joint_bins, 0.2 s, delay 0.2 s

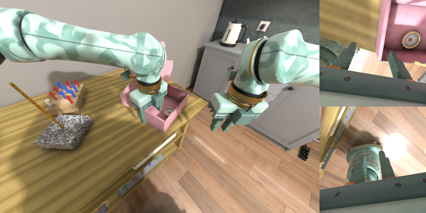R joints 119 52 -87 131 142 -115 118, 411 -189 140, 0 1 -100, 1 -100 -1, 26. L joints 130 17 -104 105 135 -94 158, 479 31 126, 5 1 -100, 71 -70 3, 67. Torso joints 176. Base. Head 0 46. Camera 224 0 427, 69 0 -72, 0 -100 0

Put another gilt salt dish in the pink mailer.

128 128 128 128 128 128 128 60 135 157 125 157 125 124 120 163 128 128 128 128 128 128
